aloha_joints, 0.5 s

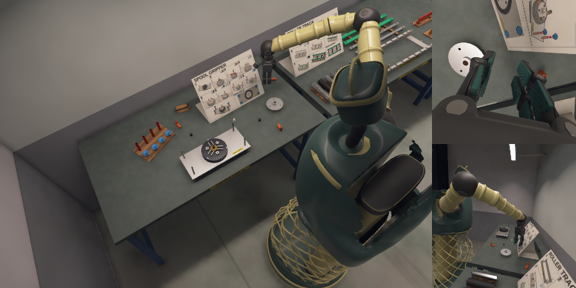R joints 119 44 46 99 -72 -65 -4, 770 -291 992, 0 0 -100, 74 -68 0, 40. Torso joints 704. Base. Camera -168 656 2289, 49 -27 -83, -61 -79 -11
[2.071, 0.771, 0.798, 1.732, -1.258, -1.134, -0.076, 0.35, 0.704, 0.000, 0.000, 0.000]

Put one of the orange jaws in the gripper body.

[1.967, 0.785, 0.801, 1.500, -1.237, -1.129, -0.326, 0.36, 0.703, 0.000, 0.000, 0.000]
